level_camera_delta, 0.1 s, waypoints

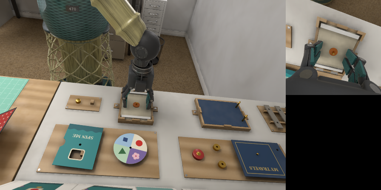R 44 502 480, 1 100 -1, 100 -1 1, 72. Camera 540, 9 69 71, 99 -13 0

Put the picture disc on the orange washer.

R500488500501500500516
